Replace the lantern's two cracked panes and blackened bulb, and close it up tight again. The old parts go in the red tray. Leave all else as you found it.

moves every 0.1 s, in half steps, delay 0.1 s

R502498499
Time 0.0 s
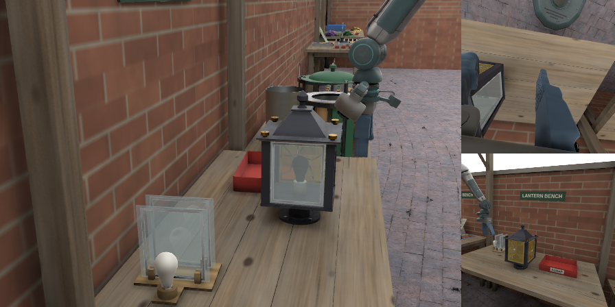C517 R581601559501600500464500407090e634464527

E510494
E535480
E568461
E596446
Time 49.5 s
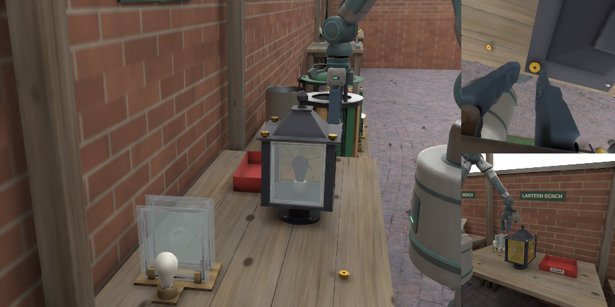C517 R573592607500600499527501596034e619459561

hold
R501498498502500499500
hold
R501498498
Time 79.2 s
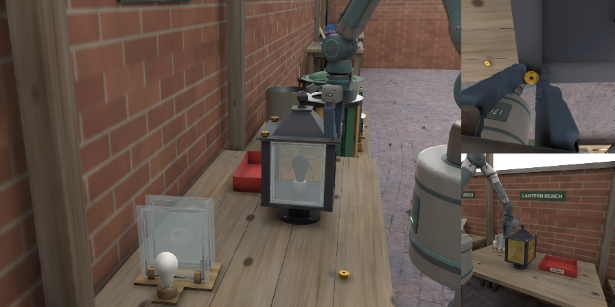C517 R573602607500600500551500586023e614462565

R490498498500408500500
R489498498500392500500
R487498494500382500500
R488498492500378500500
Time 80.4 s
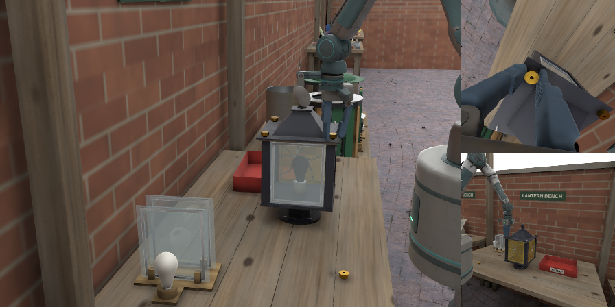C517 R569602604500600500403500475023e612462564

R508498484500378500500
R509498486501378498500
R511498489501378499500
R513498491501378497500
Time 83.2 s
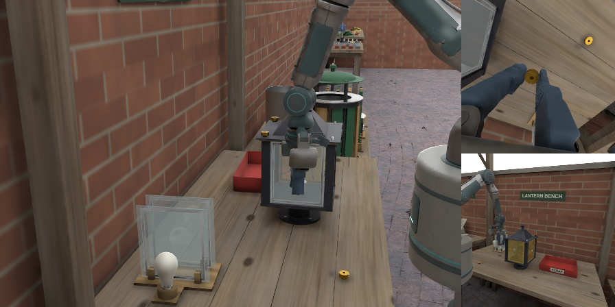C517 R541638573501600500492500400022e574485561

R464622503500544504500
R475622508501540504500
R487612507500528502500
R496596506501514502500
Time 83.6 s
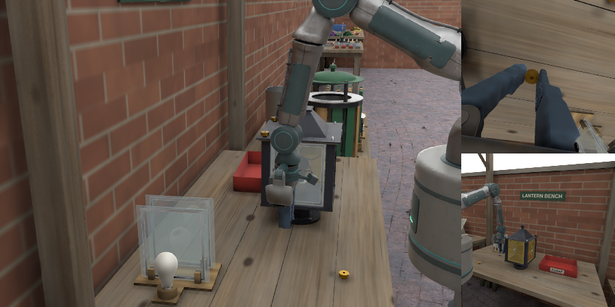C517 R535663573501600500466500406022e560506565

R499568503
R501544502
R500526500
R502520499
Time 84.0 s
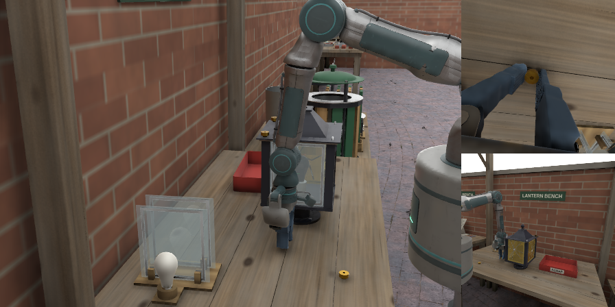C517 R535673574500600500464500407022e556515566

hold
hold
hold
hold
R503498501
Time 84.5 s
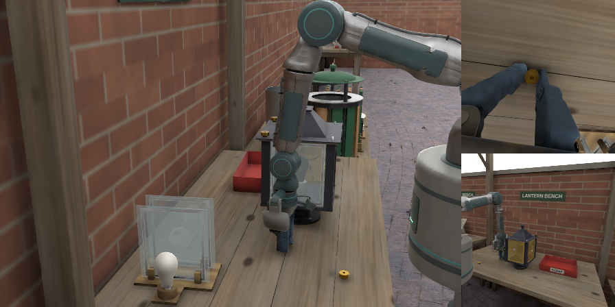C517 R535675574500600500464500407022e555518567

hold
hold
R503498501
hold
hold
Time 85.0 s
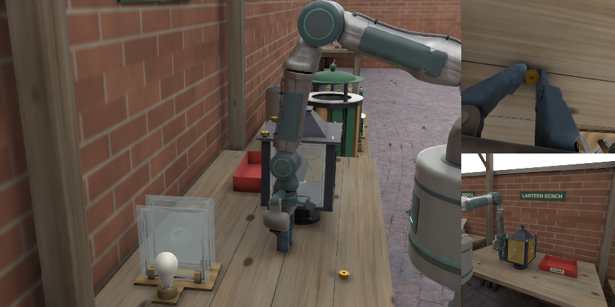C517 R535675574500600500464500407022e556518567

hold
R502498499500500500511
hold
hold
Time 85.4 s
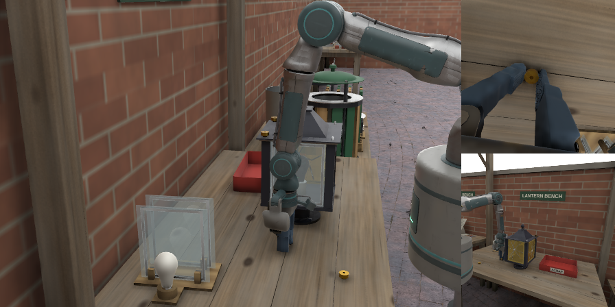C517 R535675574500600500464500407034e556518567

hold
hold
R501498497
R500498494
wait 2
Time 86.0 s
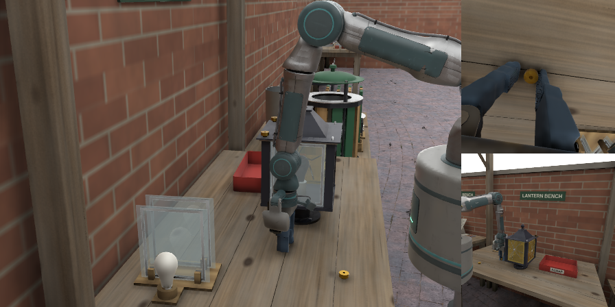C517 R535675574500600500464500407034e555518567

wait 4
R501498497
hold
hold
hold
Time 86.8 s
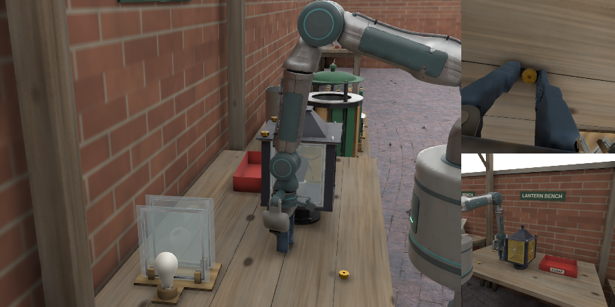C517 R534675573500600500464500407034e555518566

R502478499
R502454499500502500500
R501422502500512500500
R500402506498526501500
R498384512498554501500
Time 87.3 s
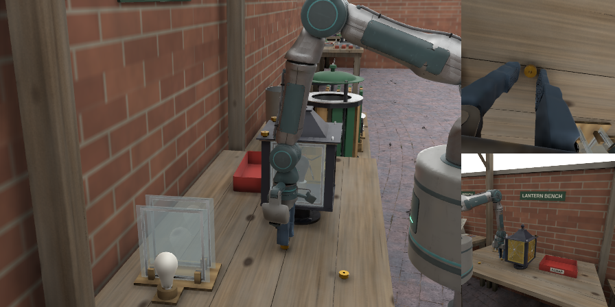C517 R534665573500600500459500409034e560506565

R498378519500582500500
R496378524500600500500
R496380528500606500500
R494382531498608499500
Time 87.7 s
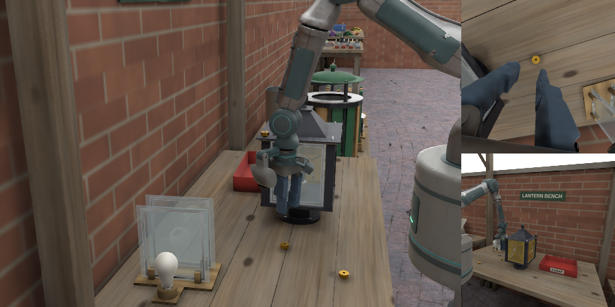C517 R534641577499600500416500446034e573488563

R492382534498608499500
R489386538498608499500
R488386543500608500500
R487390548500608500500
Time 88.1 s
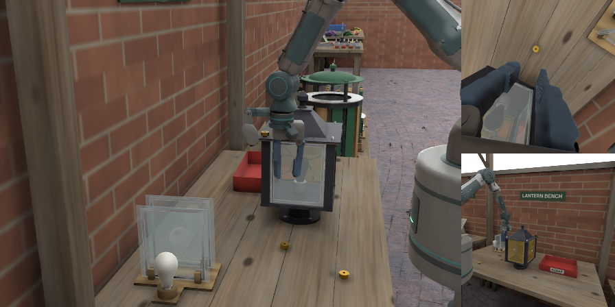C517 R531618585500600500402500518034e585475562

R486392552500606500500
R483398558500608500500
R480404566500608500500
R480420578498604499500
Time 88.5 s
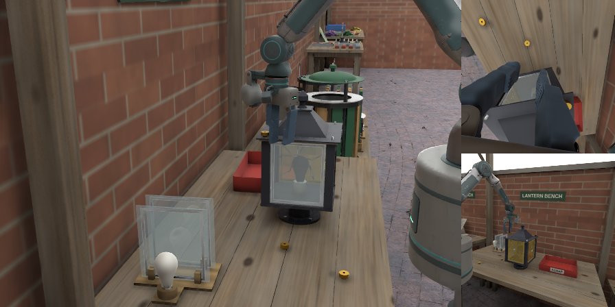C517 R528597596500600500441500581034e593470562

R482440587498598499500
R485478588500578500500
R490510579502556500500
R496532552502530500500
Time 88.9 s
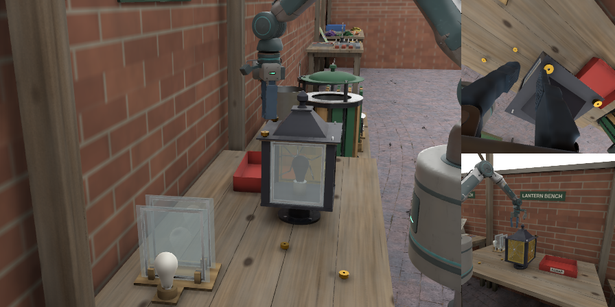C517 R524588613500600499499501600034e592474570

R499532526502512500500
R500520506
R502506500
hold
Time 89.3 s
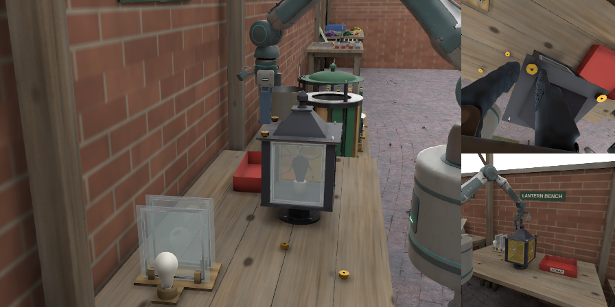C517 R523593619500600500509500600034e590477573

R502498498500500500500
hold
hold
hold
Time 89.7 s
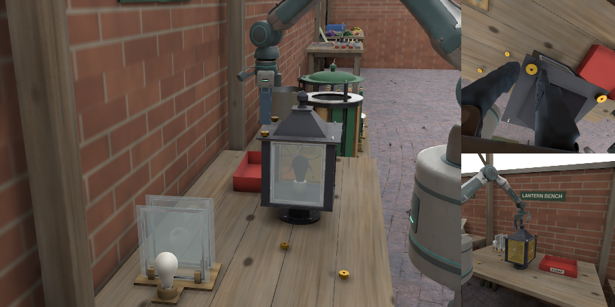C517 R523593619500600500509500600034e590477573

R502496496
R501496494
hold
hold
hold
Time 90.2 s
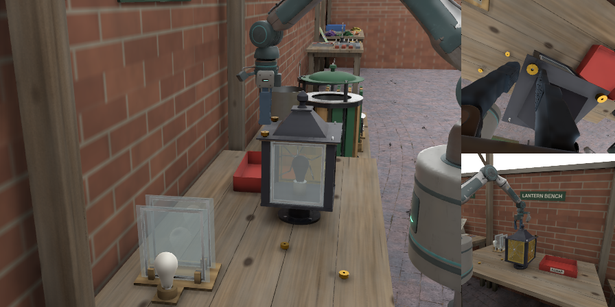C517 R523593618500600500509500600034e590477573

R500510500500488500500
R500524500500478500500
R500536500500478500500
R500536498500486502500
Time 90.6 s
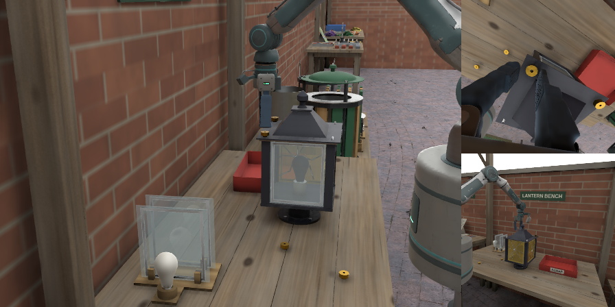C517 R523597619501600500499500600034e589478573

R502530496
R502520492
hold
R500500496502500500500
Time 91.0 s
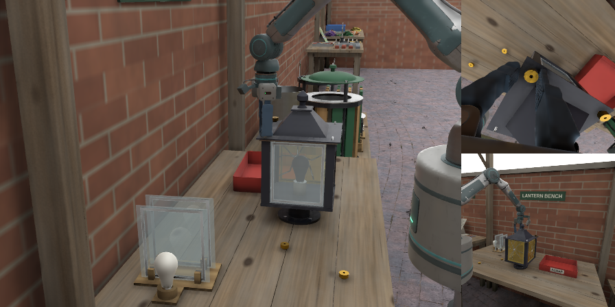C517 R523603618500600500495500600034e587481575

hold
R500498496500500500485
hold
hold
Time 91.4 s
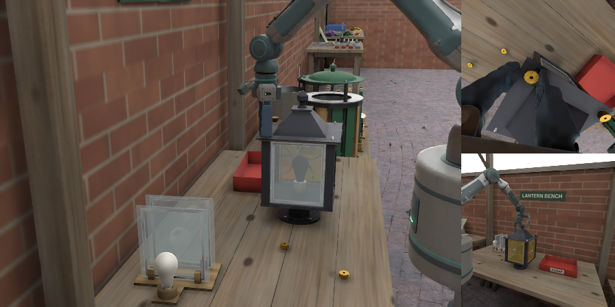C517 R523603618500600500495500600033e587481575

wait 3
R502496496500500500495
hold
hold
R498496496500472500500
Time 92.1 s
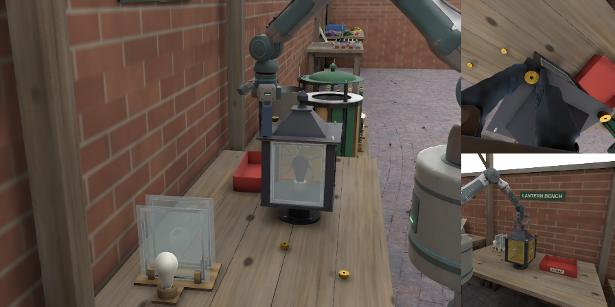C517 R523603618500600500495500600023e587481575

R494496496500440500500
R491498493500406500500
R490496491500386500500
R491496490500376500500
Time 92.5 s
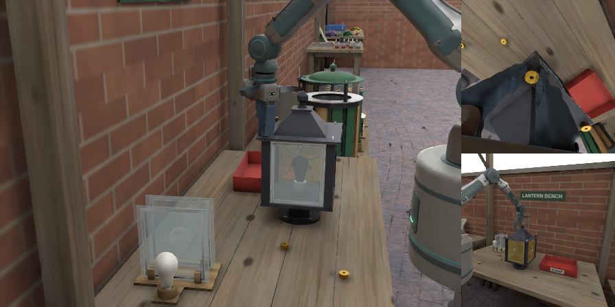C517 R522603618500600500450500587022e586481574

R492496487500374500500
R495496486500374500500
R498496483500376500500
R501496483500376500500
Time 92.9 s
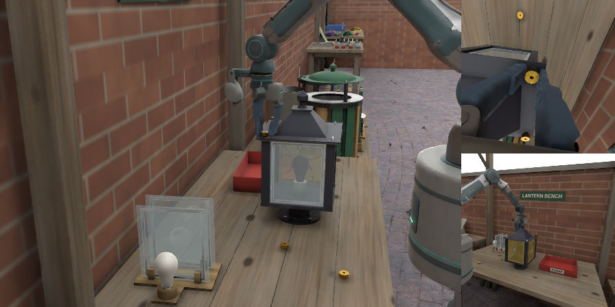C517 R520603616500600500404500528022e585481574

R503496484500374500500
R506496485500374500500
R510496487500374500500
R511496488500376500500
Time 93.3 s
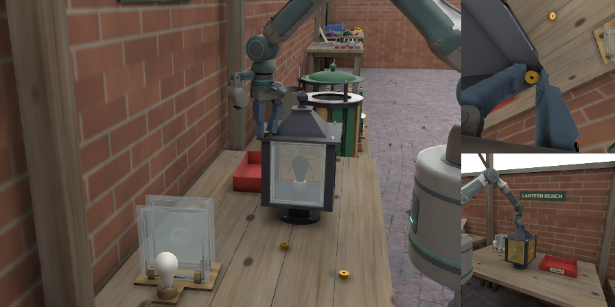C517 R521603614500600500424500435022e586480572

R513496490501376499500
R515496493502374499500
R515496495502374499500
R516496498502374498500
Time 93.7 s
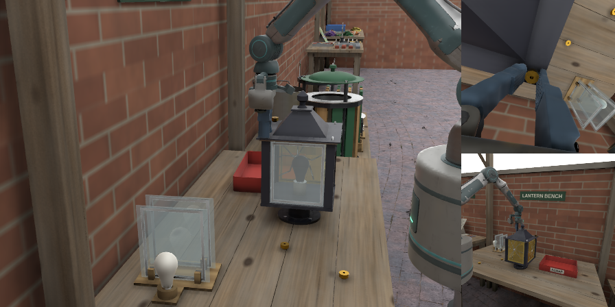C517 R523603612499600500502500400022e587479572

R514496502502376498500
R513496505503374499500
R512496507503374499500
R509496508503374500500
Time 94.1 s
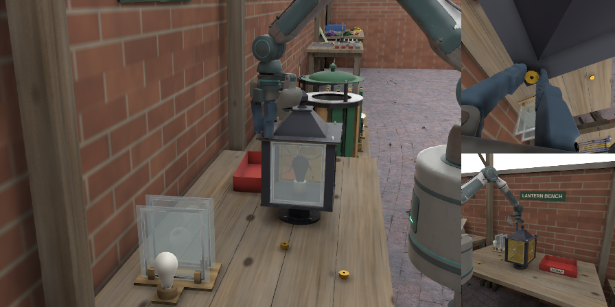C517 R525603613500600499570499429023e588478572

R506496510503376501500
R503496509504376500500
R501496510504378501500
R499496508502394500500
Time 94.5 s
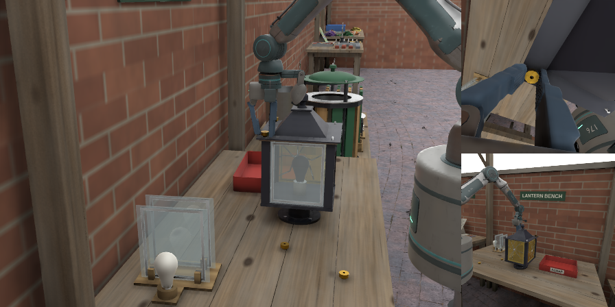C517 R526602615500600499600500509023e588479573

R498496506502416501510
R499496502502452501500
R500496500502482501500
hold
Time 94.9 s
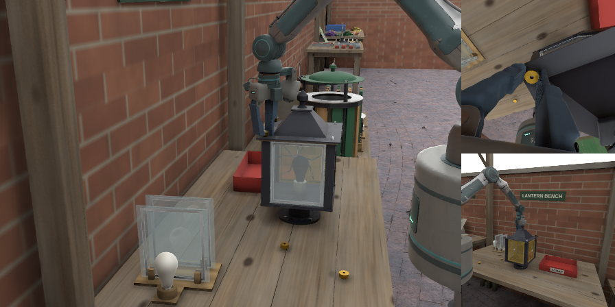C517 R526602617500600500577500564033e588479574

R501498498500504500500
R505498497500528500500
R509498495500560500500
R510498490500592500500
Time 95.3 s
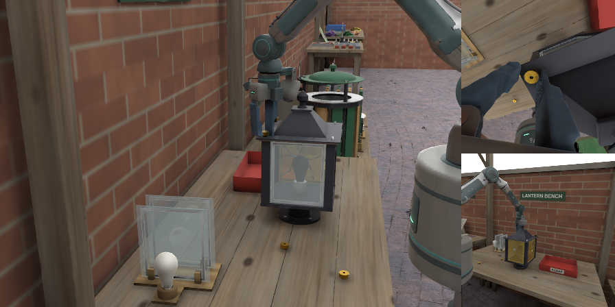C517 R526602617500600500584500554033e588479574

R507498483499612502500
R502498482499622502500
R498496482500624500500
R496498482498624500500
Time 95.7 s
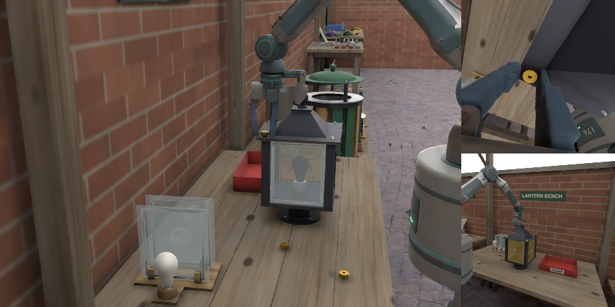C517 R527602614500600500598500479033e589478572

R493498485498624501500
R490498487498626501500
R488496490499626499500
R487498491498624499500
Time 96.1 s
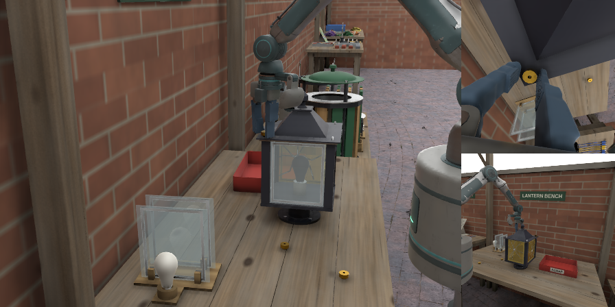C517 R525602612500600500556500417033e588478571

R486498497499624502500
R486498500500624502500
R488496505500624502500
R490496507498624501500
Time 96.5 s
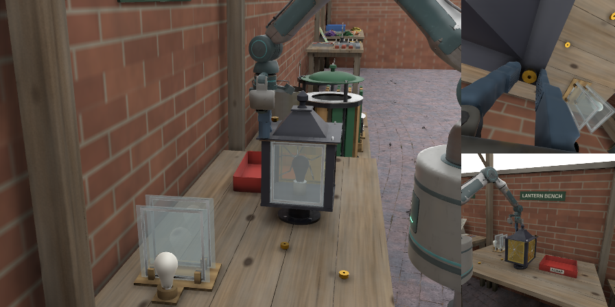C517 R522602611500600500473500404033e586479571

R491496509498626501500
R494498511498626501500
R496498512500624500500
R498498514500624500500
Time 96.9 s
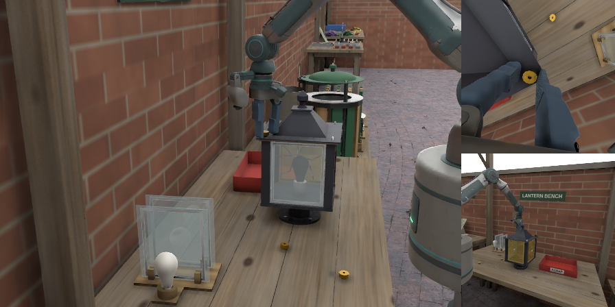C517 R520602614500600500405500469033e585481573

R501496515500624500500
R506498512500624500500
R511496512500624500500
R513498509500624500500
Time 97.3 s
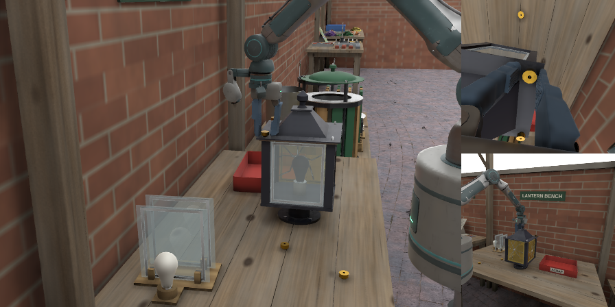C517 R520602617500600500415500553033e585482574

R513496507500624500500
R515498504500624500500
R517496502500622500500
R516498496500606500500
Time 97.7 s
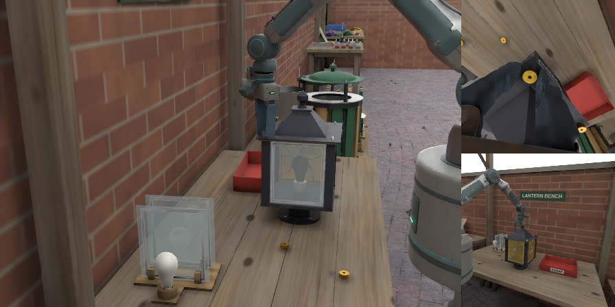C517 R523602619500600500486500599033e586481575

R510496492500582500487
R505498491500548500500
R502498493
hold
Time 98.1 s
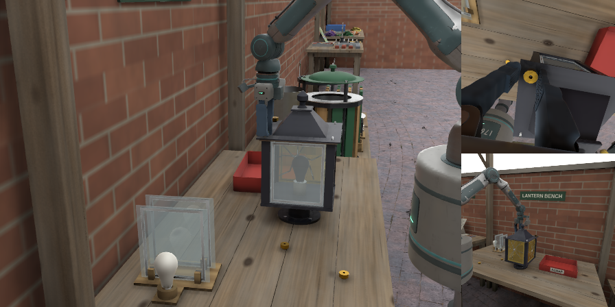C517 R524602618500600500535500594025e587480575

hold
hold
R501498497500500500495
hold
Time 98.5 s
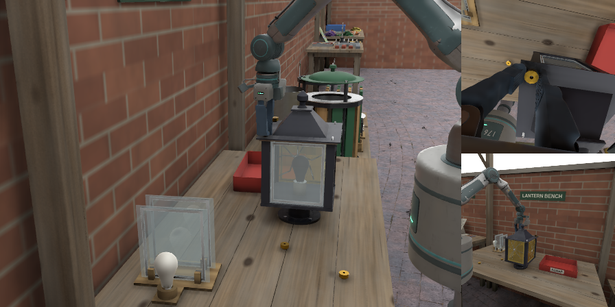C517 R524602618500600500535500594024e587480574

hold
R499498496500470500500
R495500498500438500500
R493500496500406500500
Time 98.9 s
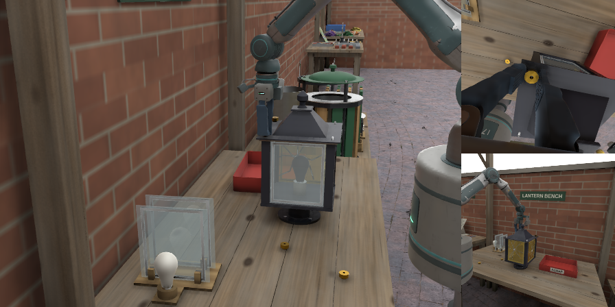C517 R524602618501600500515500599024e587481575

R491500495500388502500
R490500492500378502500
R490498490500376500500
R491498487500374500500
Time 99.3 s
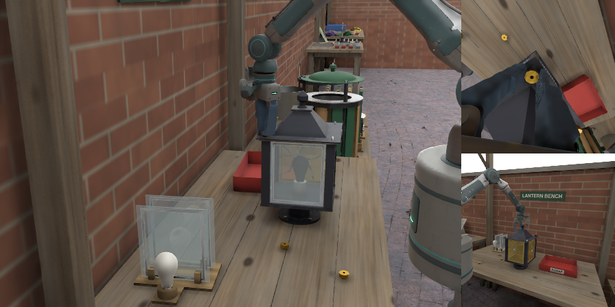C517 R522602618500600500439500579023e586481574

R494498485500374500500
R496498483500374500500
R498498483500376500500
R502498483500376500500
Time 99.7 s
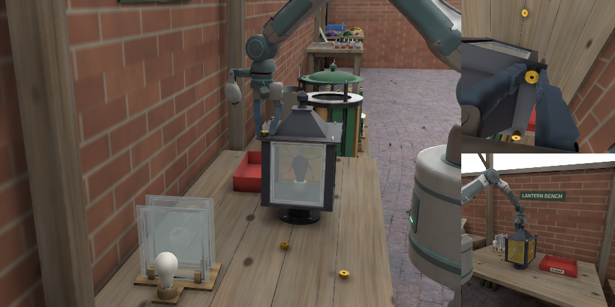C517 R520602616500600500400500504022e585481573

R505498482500376500500
R507498483500374500500
R511498485500374500500
R512498486501374498500
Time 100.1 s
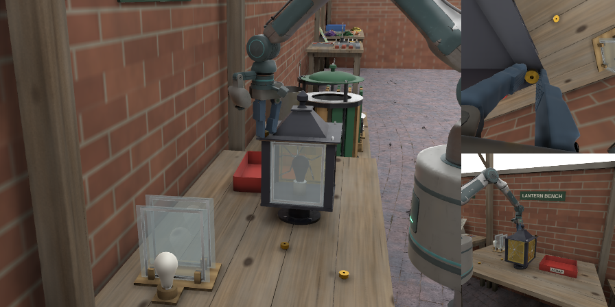C517 R521602613499600500433500426022e586480572

R515498489501376499500
R516498491502376499500
R515498495501376497500
R516498499502374498500
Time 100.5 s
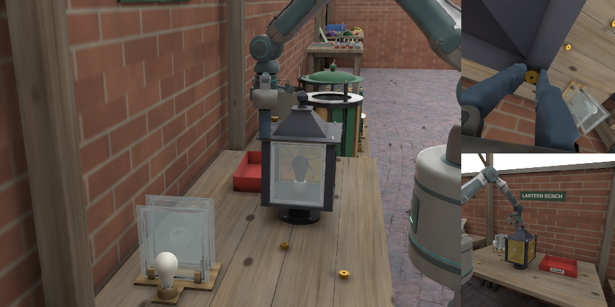C517 R523602612499600500513500401023e587479572

R516498500502374498500
R514498503503374499500
R513498506503376499500
R508498508501376499500
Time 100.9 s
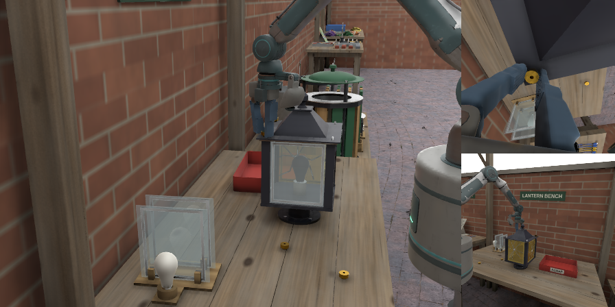C517 R525602613500600500585500447023e588478572

R506498510502374499500
R503498509502374499500
R501498510502378500500
R499498508502396500500
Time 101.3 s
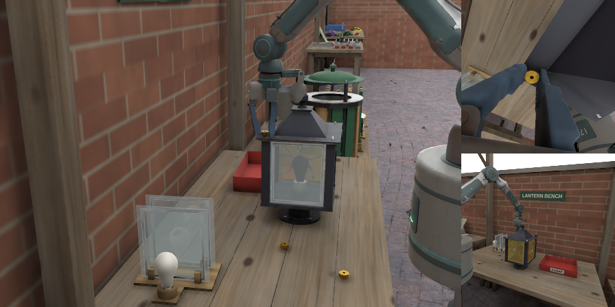C517 R526602616501600499595500530023e588479574

R498498506504418501510
R499498502504452502500
hold
R500498497500498500500
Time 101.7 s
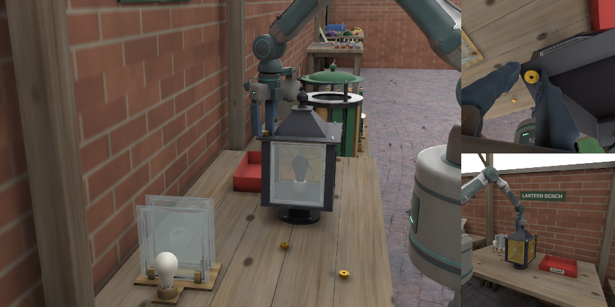C517 R526602617500600500577500564033e588479574

R501496498500506500500
R505496497500530500500
R509496495500560500500
R510498490500590500500
